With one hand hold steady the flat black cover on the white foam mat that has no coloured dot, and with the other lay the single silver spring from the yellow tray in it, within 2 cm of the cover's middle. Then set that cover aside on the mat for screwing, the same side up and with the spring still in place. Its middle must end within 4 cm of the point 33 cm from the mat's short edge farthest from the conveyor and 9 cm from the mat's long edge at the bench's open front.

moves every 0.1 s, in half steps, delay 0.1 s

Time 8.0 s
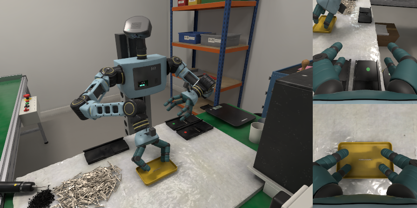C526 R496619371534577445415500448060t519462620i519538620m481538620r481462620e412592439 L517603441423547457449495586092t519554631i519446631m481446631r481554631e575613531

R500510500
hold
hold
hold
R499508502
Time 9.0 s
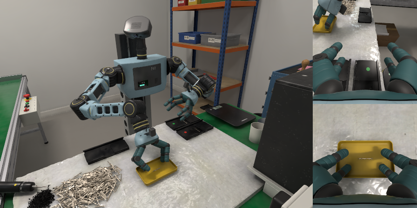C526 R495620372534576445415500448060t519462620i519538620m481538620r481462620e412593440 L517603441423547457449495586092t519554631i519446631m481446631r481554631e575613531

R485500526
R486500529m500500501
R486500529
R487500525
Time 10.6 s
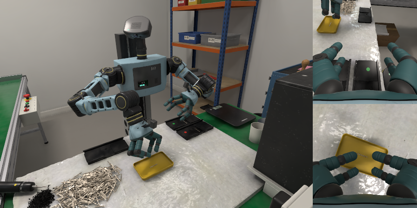C526 R491614376534587464443489419021t519481607i519518607m481519607r481481607e411588439 L517603441423547457449495586092t519554631i519446631m481446631r481554631e575613531

R492500493511418542500t500501502i500500502m500499502r500501502
R494500494511418542500t500502500i500495499m500495499r500505499
R494502494511418542500t500498502i500503503m500502503r500498503
R494502494511420542500t500499501i500502502
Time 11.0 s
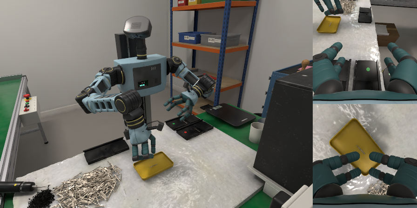C526 R489615375526595482483487402015t519484608i519515607m481515607r481485607e422582436 L517603441423547457449495586092t519554631i519446631m481446631r481554631e575613531

R493502496510424539500
R494500498509434535500
R494500500506450527500
R496500501504466520500
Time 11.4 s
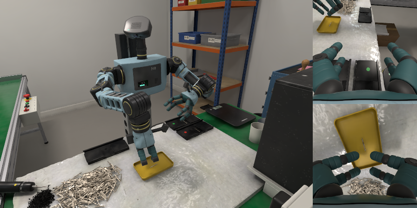C526 R488616374507600499533496406017t519483609i519517609m481517609r481483609e439575437 L517603441423547457449495586092t519554631i519446631m481446631r481554631e575613531

R496500501500480513500
hold
hold
hold
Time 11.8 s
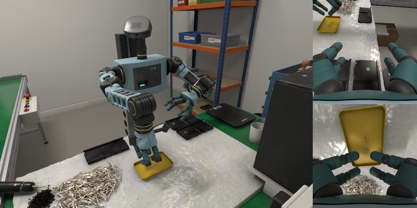C526 R487616373500600500545500411017t519483609i519517609m481517609r481483609e449571440 L517603441423547457449495586092t519554631i519446631m481446631r481554631e575613531

hold
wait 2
R500504506
R502510507
R504522506498500499500
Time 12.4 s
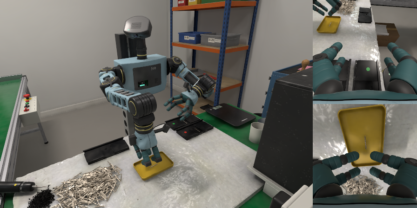C526 R487616373500600500544500410017t519483609i519517609m481517609r481483609e449571440 L517603441423547457449495586092t519554631i519446631m481446631r481554631e575613531

R506532506
R505540504
R505542504498500499500
R503538505
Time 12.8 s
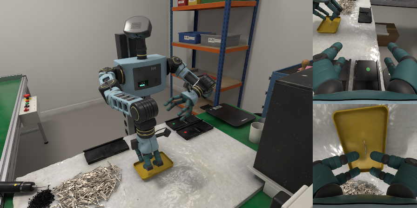C526 R488622373500600499544499410017t519483609i519517609m481517609r481483609e448574439 L517603441423547457449495586092t519554631i519446631m481446631r481554631e575613531

R501530504
R499520504
R499512504
hold
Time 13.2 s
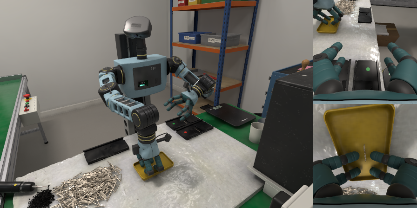C526 R489626374500600498545498411017t519483608i519517609m481517609r481484608e447577439 L517603441423547457449495586092t519554631i519446631m481446631r481554631e575613531

hold
hold
Rt500504501i500496500m500496500r500504501
Ri500496501
Rt500504501i500496501m500496501r500504501
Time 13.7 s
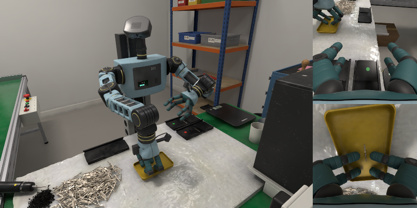C526 R489626374501600498545498411015t519485608i519516608m481516608r481484608e446577439 L517603442423547457449495586092t519554631i519446631m481446631r481554631e575613531

Rt500504501i500496501m500496501r500504501
Rt500504501i500496501m500496501r500504501
R499508502500500500500t500504501i500496501m500496501r500504501
Rt500504501i500496501m500496501r500504501
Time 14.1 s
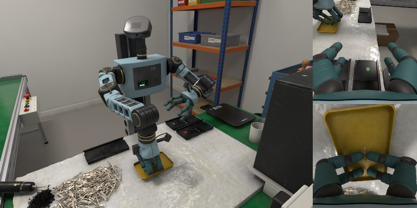C526 R489626374501600498545498411002t519491608i519510608m481510608r481491608e446577439 L517603442423547457449495586092t519554631i519446631m481446631r481554631e575613531

Rt500504501i500496501m500496501r500504501
R497506503i500496501m500496501r500503501
Rt500501499i500497498m500497498r500503498
Rt500501499i500497498m500497498r500503498
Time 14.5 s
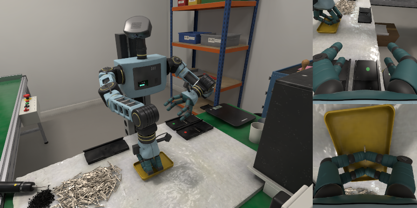C526 R489626374501600498545498411000t519495609i519506609m481507609r481494609e447577439 L517603442423547457449495586092t519554631i519446631m481446631r481554631e575613531

Rt500502499i500496498m500496498r500504498
R497502503
R497494503
R497488503
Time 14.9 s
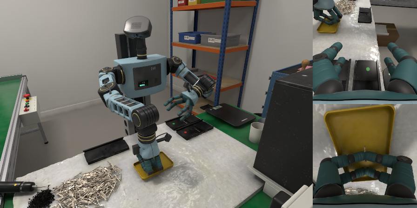C526 R489626374501600498545498411000t519495608i519506608m481506608r481495608e446578438 L517603442423547457449495586092t519554631i519446631m481446631r481554631e575613531

R497480503
R499472504
R499466504t500503498i500496497m500495497r500505497
R499464504t500504497i500495496m500494496r500506496
